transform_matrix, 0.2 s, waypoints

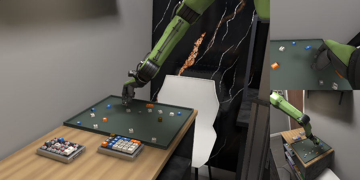R 124 -640 53, 25 -8 -96, -24 -97 2, 13, tips 15 28 124, 15 66 125, 6 44 74, -10 40 66. Base. Camera 830 326 500, -59 -75 -31, -79 62 1
matrix: 0.939 -0.237 0.249 0.124 -0.223 -0.971 -0.082 -0.640 0.261 0.021 -0.965 0.053; gripper: 0.013; thumb: 0.015 0.028 0.124; index: 0.015 0.066 0.125; middle: 0.006 0.044 0.074; ring: -0.010 0.040 0.066
base: 0.000 0.000 0.000

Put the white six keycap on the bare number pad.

matrix: 0.928 -0.271 0.255 0.108 -0.261 -0.963 -0.074 -0.638 0.265 0.002 -0.964 0.039; thumb: 0.016 0.027 0.124; index: 0.015 0.067 0.125; ring: -0.010 0.041 0.065
